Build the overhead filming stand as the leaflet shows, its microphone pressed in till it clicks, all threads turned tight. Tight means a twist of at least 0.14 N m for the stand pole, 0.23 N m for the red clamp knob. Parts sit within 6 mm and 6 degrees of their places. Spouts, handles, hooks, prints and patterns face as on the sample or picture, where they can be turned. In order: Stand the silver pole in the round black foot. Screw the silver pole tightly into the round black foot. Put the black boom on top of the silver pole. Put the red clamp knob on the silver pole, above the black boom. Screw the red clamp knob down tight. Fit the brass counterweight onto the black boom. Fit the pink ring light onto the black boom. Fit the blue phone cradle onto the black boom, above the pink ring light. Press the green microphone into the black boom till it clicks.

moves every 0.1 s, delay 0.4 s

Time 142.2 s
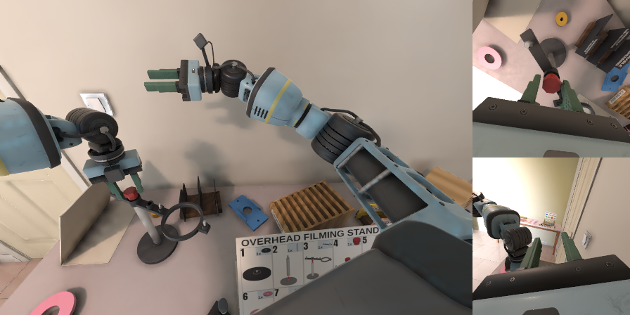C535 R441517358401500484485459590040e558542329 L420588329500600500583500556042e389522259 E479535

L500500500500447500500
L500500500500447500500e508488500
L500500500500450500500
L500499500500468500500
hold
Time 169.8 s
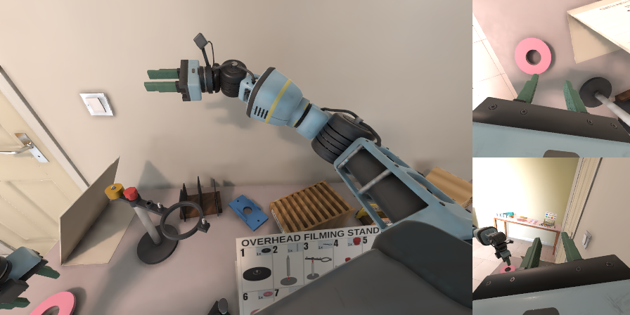C535 R441517357401500484485459590040e558542329 L374627283494599513539491592050e366582200 E479535

L495511501497495498500
L498505501
L499502500
hold
hold
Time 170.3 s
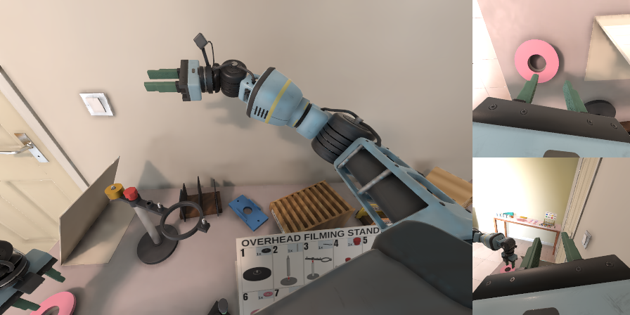C535 R441517357401500484485459590040e559542329 L369638284500600500521500598050e369588207 E479535

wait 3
L499504501
L499510501500499500500
L499519501
L498525501500500500500
L497527501
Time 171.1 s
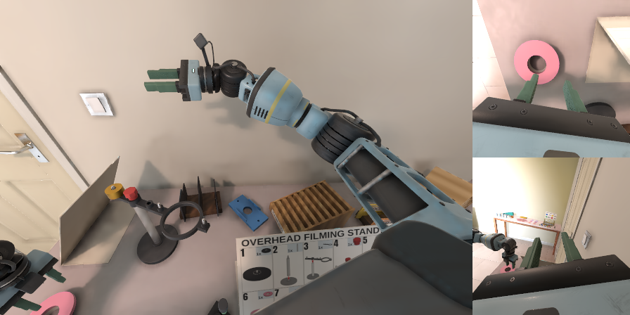C535 R441517357401500484485459590040e558542329 L368639284500600500520500598050e369588207 E479535

L498525501
L499520500
L500515500
L500510500
L500506500
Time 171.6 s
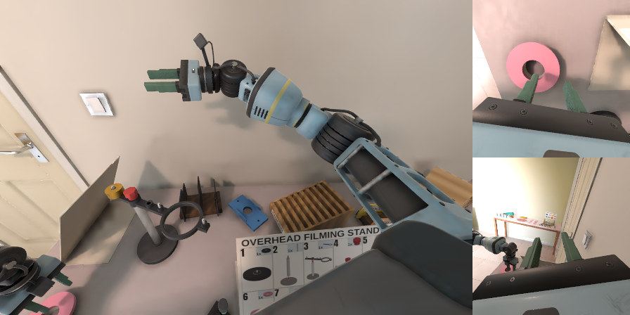C535 R441517357401500484485459590040e558542329 L367650285500600500520500598050e371592208 E479535

hold
hold
L500500500
hold
L500500500500500500460
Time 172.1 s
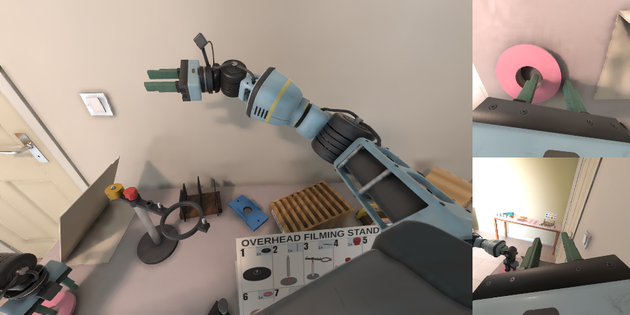C535 R441517357401500484485459590040e558542329 L367657285500600500520500598050e372594208 E479535

L500500500500500500460
L500500500500500500460
L500500500500500500466
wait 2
R509498503 L500497500
R519495507 L500492500
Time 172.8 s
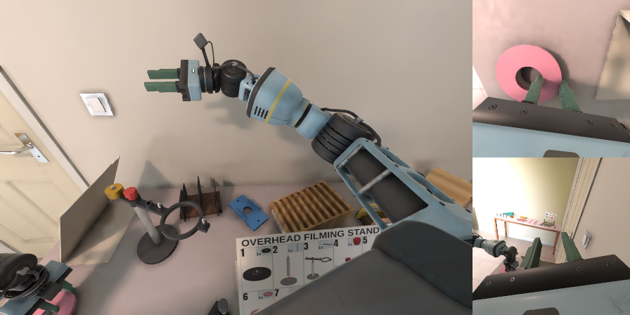C535 R441517357401500484485459590040e558542329 L367657285500600500520500598033e372594208 E479535

R532491512 L501483500
R539489514 L504475499
R535490513 L511467497500503500500
R524494509 L519462496500506500500
R512497505 L527461493499508500500
R504499502 L534462491499510499500
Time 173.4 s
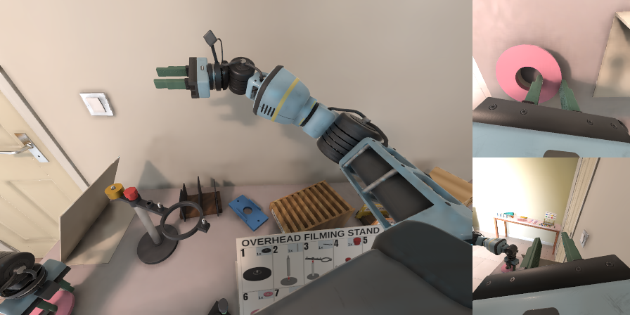C535 R451514361401500484485459590040e566542329 L368652285500600500520500598033e371591207 E479535

L538463491500512499500
L539462493500512500500e495489507
L540463496500512500500e493481513
R500500500 L542464498500512499500e492476519
L543465499499512499500e493475524
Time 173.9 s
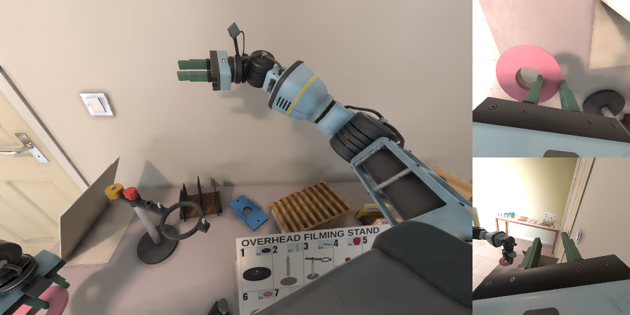C535 R460512365401500484485460590040e569541328 L379634282500600500531500595033e368587206 E479535

L544466500499512499500e496475530
L544465504500512499500e499474535
L544467506500512499500e503472540
R500500500 L545469509500512500500e507469544
L545470511500512500500e511465546
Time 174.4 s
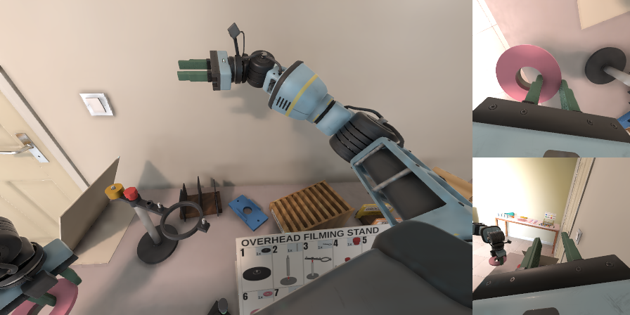C535 R460512365401500484485460590040e569541328 L403613279499600500553500585033e364575216 E479535

L545472514500512499500e516462546
L546474517499512499500e520460545
L545475522500511500500e526463544
L544478525500511500500e532475542
L543482528500512499500e534479539
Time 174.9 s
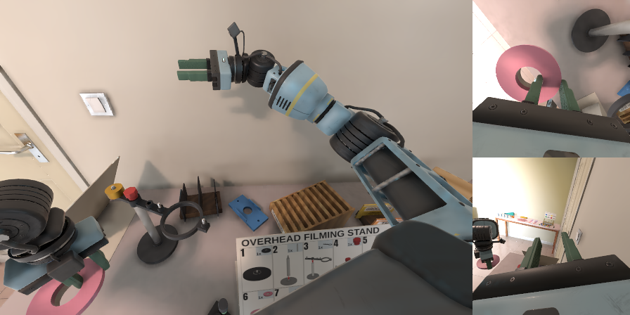C535 R460511365401500484485459590040e569541328 L424597283499600501569500572033e367562234 E479535

L542485531500512499500e536477535
L540489534501512500500e539483533
L538491536501512500500e540490530
L533496536501511500500
L527499534501509500500
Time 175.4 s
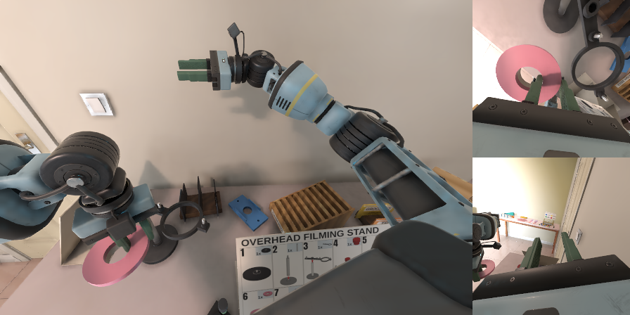C535 R460512365401500484485459590040e569541328 L448585295500600500583500555033e382545258 E479535

L519500526501507500500
L511500516501504500500
L505500507
hold
L500500501
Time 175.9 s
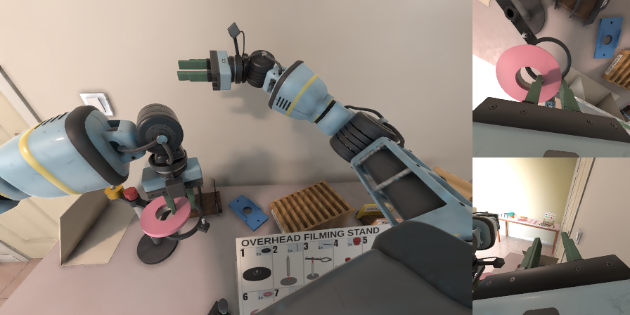C535 R460512365401500484485460590040e569541328 L468581314500600500593500536033e405539274 E479535

hold
hold
hold
hold
L500502500
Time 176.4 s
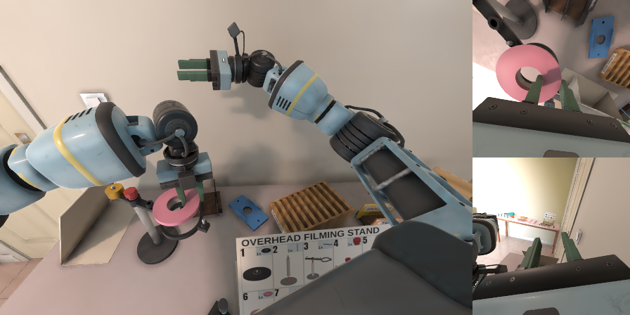C535 R460512365401500484485459590040e570541328 L470582317500600501594500534033e407539275 E479535

L501504500499500501500
L501508500
L501512500
L500514500
L500513500
L500510500
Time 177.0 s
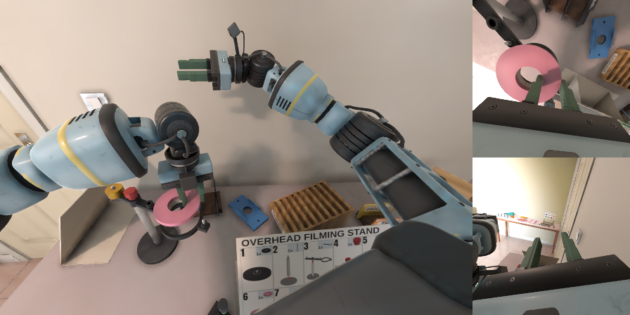C535 R460512365401500484485460590040e569541328 L470583317499600500594501534033e407540276 E479535

L500506500
L500503500
hold
hold
hold
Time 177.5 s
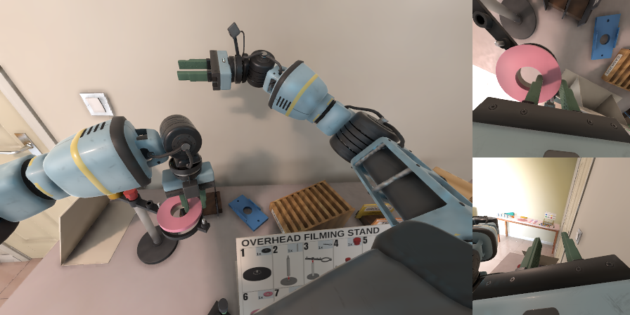C535 R460512365401500484485460590040e569541328 L471589317499600500594501534033e407543276 E479535

hold
L500501500
L500503500
L500505500
L500505500
L500505500
L500505500
L500505500
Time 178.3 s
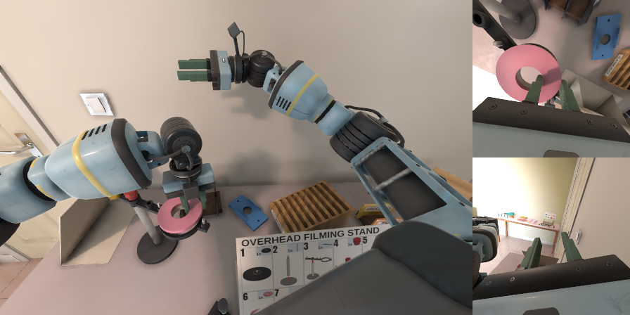C535 R460512365401500484485460590040e569541328 L471590317499600500594501534033e407544276 E479535

L500505500
L500506500
L500505500
hold
hold
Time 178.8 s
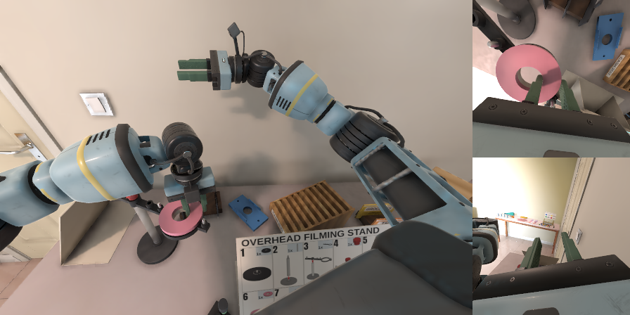C535 R460512365401500484485460590040e569541328 L471593318499600500594501534033e407545276 E479535

hold
L500501500500500500514
R501501500500500500540 L500500500
R505503500499501499540 L500496500500499500500
R511506500498503498540 L500489500
R520514499496506495540 L501481499500500500500
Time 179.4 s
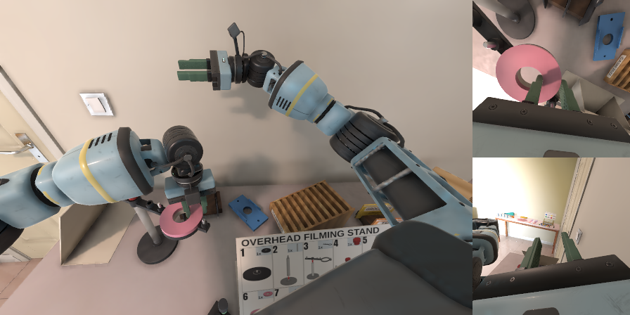C535 R460512365401500484485460590040e569541328 L471595318499600500594501534033e407546276 E479535

R526524499494509493533 L501475498501502500500
R530534499493511492500 L503475495502504499500
R530541500492512491500e544496484 L505480491504507498500
R528546500491512490500 L507488487506511497500
R525548500491512490500 L509494483507515496500
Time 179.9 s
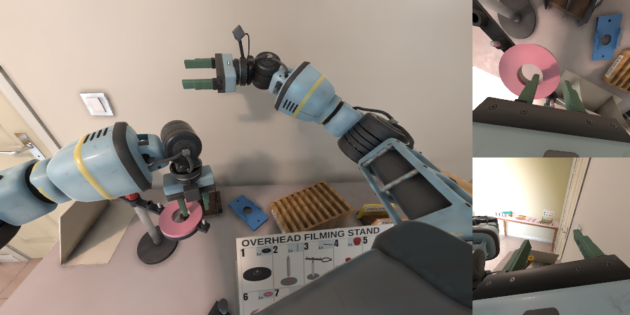C535 R466516365401505490489464593099e581542326 L471589317499600500594500534047e407542275 E479535

R522550500491512490500 L510499482508516495500
R521551501492512490500 L510500481509517495500
R521551500492512490500 L510502481508517495500
R520552500491512490500 L510506480508516495500
R518552500491512490500e507481492 L510512480508516495500
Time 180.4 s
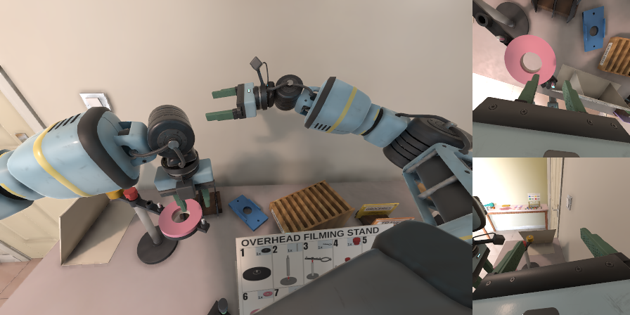C535 R481540365403522511506479598110e601540318 L474581311505599510599493515047e402541273 E479535

R517553501491513489500e500475495 L510516480509516495500
R515548500492512490500 L509518482508515496500
R514545499492510491500e493482500 L508518483507514496500
R514543499492509492500e496498502 L508517484507513496500
R514543500493510492500e500516504 L507517485507513496500
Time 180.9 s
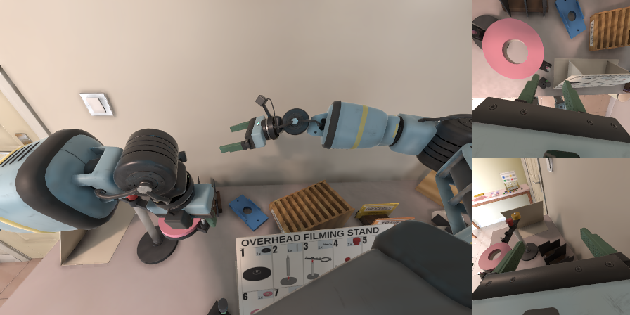C535 R492567365413542527526491596110e606532313 L480585300519596522597484483047e395547269 E479535

R514544500493510492500e501524505 L506518486506513496500
R515547500492511491500 L505521487507514496500
R516550500492512490500 L505524488508516496500
R515553500492513490500 L503526490508517495500
R515554500491513490500e489518509 L502527492509517495500
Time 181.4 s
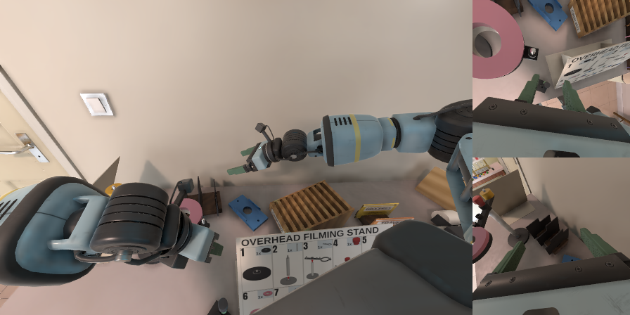C535 R499591365427558536543498590110e605534314 L484595292533590528588482457047e390556265 E479535

R515554499491513490500e485515510 L501527492509516495500
R514552499492513490500e484516510 L501527492509516495500
R514549498492512491500e484517509 L501528491508516495500
R512543498493510492500e484515508 L501528491508517495500
R509531499495507494500 L501527492509517495500
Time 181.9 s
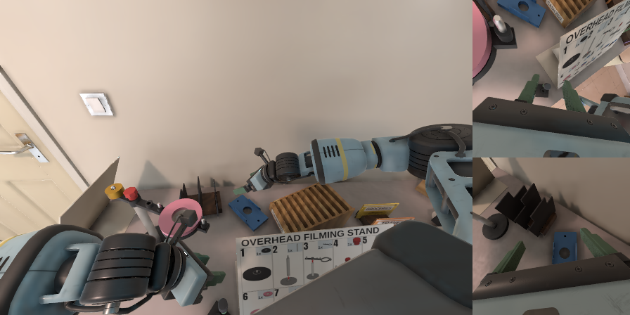C535 R507618365448575540563502578110e601544318 L486608286549582529570484430047e383569255 E479535

R505519499497504496500 L501527492509516496500
R503509499498502498500 L501526491508515496500e495505490
R501503500499501499500 L501522492507514496500e496500495
L500516495506510497500e498499498
L500511497503506498500e499500499
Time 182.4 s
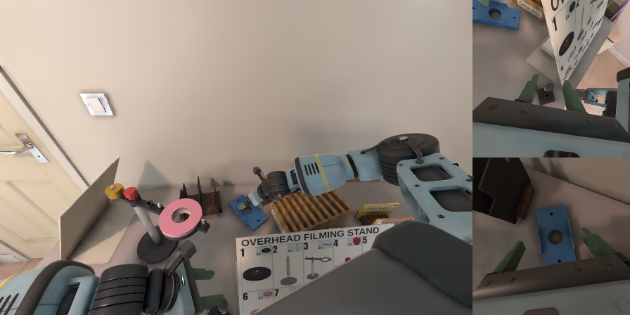C535 R514640365466586539576500565110e594552322 L487623282564573525544492410047e378577245 E479535

L500505498501503499500
L500502499
hold
hold
hold
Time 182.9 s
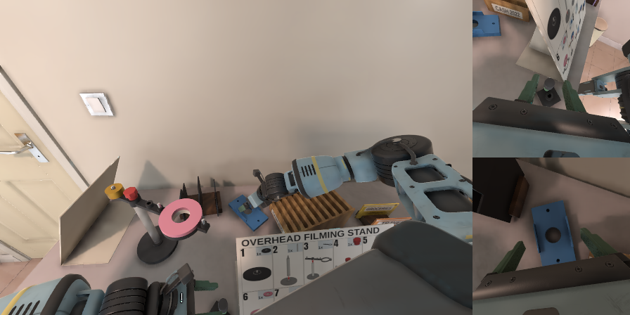C535 R514641364468587538577500564110e593552322 L487632279572567519526499403047e377577244 E479535

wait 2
R499505500
R499511502
R498519503
R497525504
R496528504
R496526504e487514503
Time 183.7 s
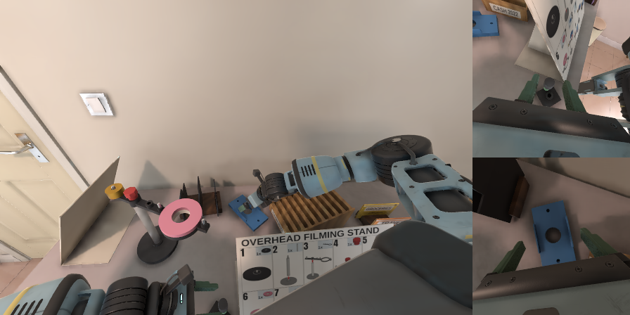C535 R514643364468587538577500564110e592553322 L487632279572567518526499403047e377577244 E479535

R497520504
R498515503
R499511501
R500506501
R500502501
